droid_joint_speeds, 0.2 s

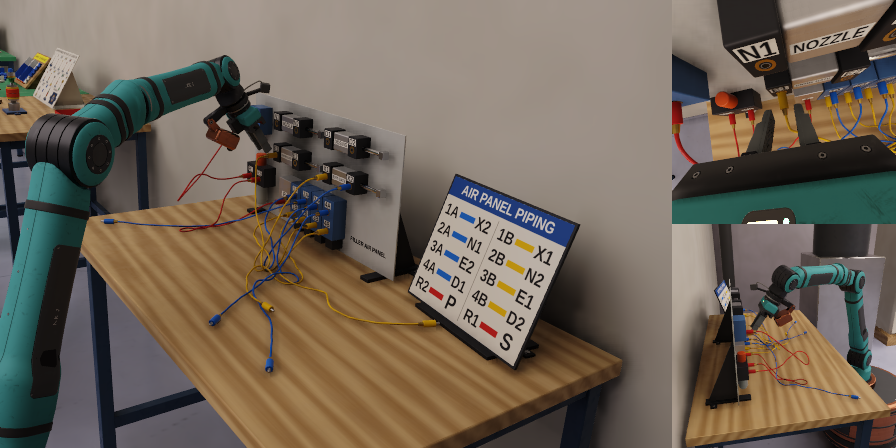R joints -49 18 68 -21 67 -140, 693 612 233, 55 12 -83, 22 -98 0, 29. Base. Camera 193 -1059 617, 38 87 -32, 92 -38 5

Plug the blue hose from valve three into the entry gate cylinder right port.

[-0.11, -0.19, 0.15, -0.14, 0.16, 0.30, 0.74, 0.000, 0.000, 0.00]
